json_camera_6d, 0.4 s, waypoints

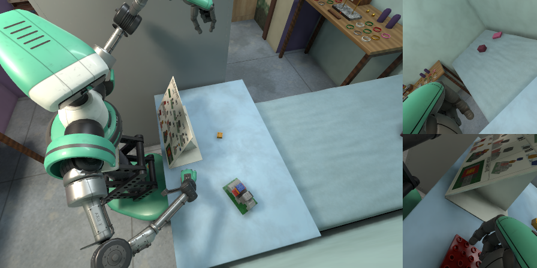R -76 250 979, 3 52 85, -14 -84 52, 39, tips 15 10 124, 15 84 125, 6 44 71, -10 41 63, -21 40 57. L 15 -399 715, 14 50 85, -99 10 10, 14, tips 15 -27 124, 15 -67 125, 7 -43 74, -10 -40 66, -21 -39 60. Base. Camera 1697, -3 -53 -85
{"right": {"position": [-0.076, 0.250, 0.979], "rotation": [-0.990, 0.134, -0.050, -0.140, -0.843, 0.519], "gripper": 0.039, "thumb": [0.015, 0.010, 0.124], "index": [0.015, 0.084, 0.125], "middle": [0.006, 0.044, 0.071], "ring": [-0.010, 0.041, 0.063], "little": [-0.021, 0.040, 0.057]}, "left": {"position": [0.015, -0.399, 0.715], "rotation": [0.038, 0.857, -0.514, -0.990, 0.104, 0.100], "gripper": 0.014, "thumb": [0.015, -0.027, 0.124], "index": [0.015, -0.067, 0.125], "middle": [0.007, -0.043, 0.074], "ring": [-0.010, -0.040, 0.066], "little": [-0.021, -0.039, 0.060]}, "base": [0.000, 0.000, 0.000]}

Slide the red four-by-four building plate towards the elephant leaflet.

{"right": {"position": [-0.138, 0.284, 0.960], "rotation": [-0.977, 0.193, -0.090, -0.212, -0.833, 0.512], "gripper": 0.036, "thumb": [0.015, 0.011, 0.124], "index": [0.015, 0.082, 0.125], "middle": [0.006, 0.044, 0.071], "ring": [-0.010, 0.041, 0.064], "little": [-0.021, 0.040, 0.058]}, "left": {"position": [0.016, -0.399, 0.715], "rotation": [0.038, 0.857, -0.513, -0.990, 0.104, 0.100], "gripper": 0.014, "thumb": [0.015, -0.026, 0.124], "index": [0.015, -0.067, 0.125], "middle": [0.006, -0.044, 0.074], "ring": [-0.010, -0.041, 0.065], "little": [-0.021, -0.039, 0.059]}, "base": [0.000, 0.000, 0.000]}
